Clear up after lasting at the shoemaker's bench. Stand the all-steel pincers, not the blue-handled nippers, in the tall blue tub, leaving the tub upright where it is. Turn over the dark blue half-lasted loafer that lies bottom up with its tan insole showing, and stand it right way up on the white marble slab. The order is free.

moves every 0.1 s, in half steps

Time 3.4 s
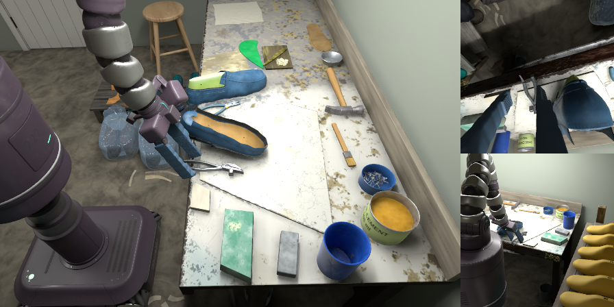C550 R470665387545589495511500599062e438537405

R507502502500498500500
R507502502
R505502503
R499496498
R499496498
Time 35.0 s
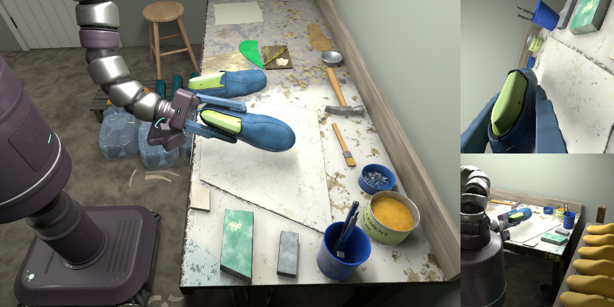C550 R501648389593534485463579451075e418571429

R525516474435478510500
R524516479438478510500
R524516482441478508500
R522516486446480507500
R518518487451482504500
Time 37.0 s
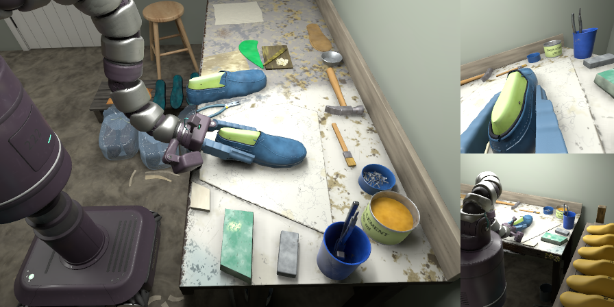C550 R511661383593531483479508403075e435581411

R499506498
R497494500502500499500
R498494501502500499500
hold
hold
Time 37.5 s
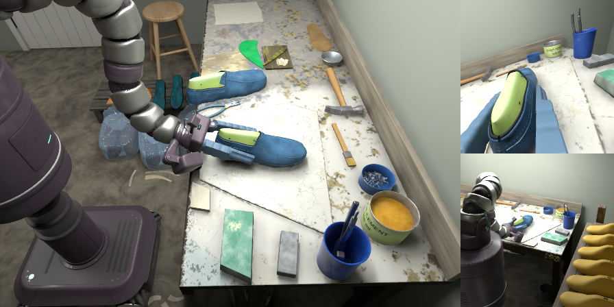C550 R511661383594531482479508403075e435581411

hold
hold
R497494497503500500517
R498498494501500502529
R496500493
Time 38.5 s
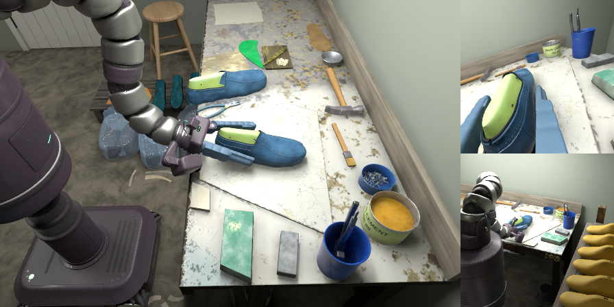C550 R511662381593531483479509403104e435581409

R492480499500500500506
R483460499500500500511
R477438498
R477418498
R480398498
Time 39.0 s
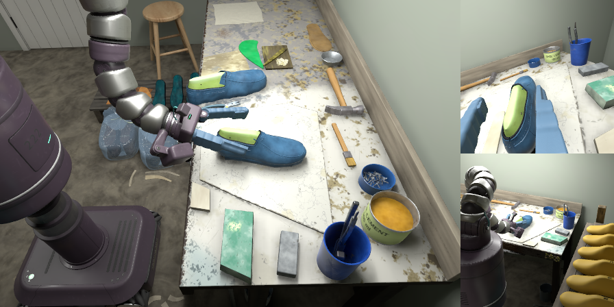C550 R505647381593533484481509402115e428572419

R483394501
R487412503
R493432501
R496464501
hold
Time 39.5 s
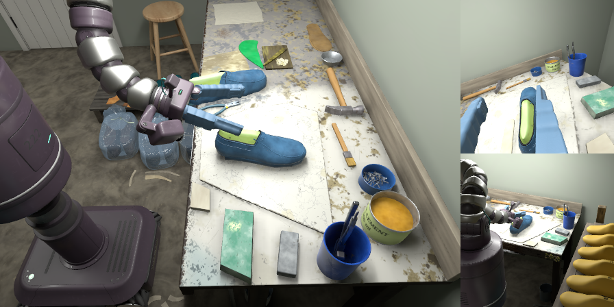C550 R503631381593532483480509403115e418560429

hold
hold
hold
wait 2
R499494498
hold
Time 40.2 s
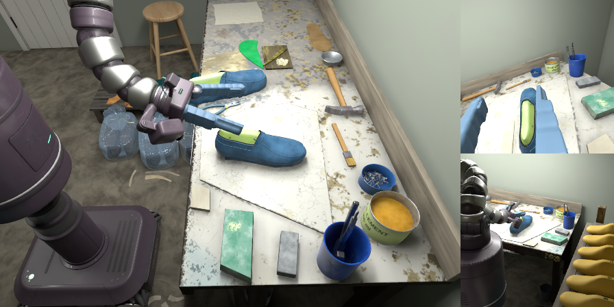C550 R503630381593532483479509403115e417560429

hold
hold
hold
hold
hold
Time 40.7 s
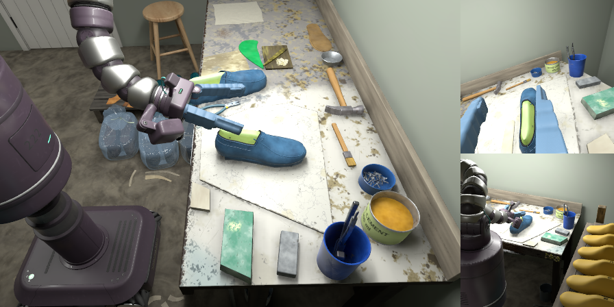C550 R503630381593532483479509403115e417560429

hold
hold
hold
hold
hold
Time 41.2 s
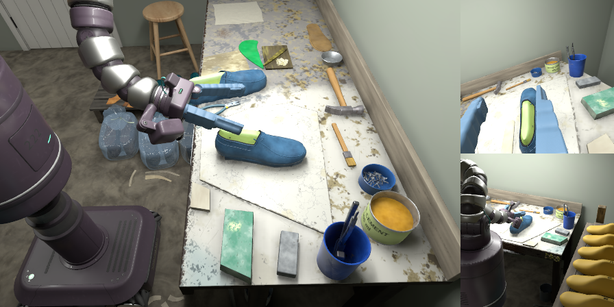C550 R503630381593532483479509403115e417560429

done
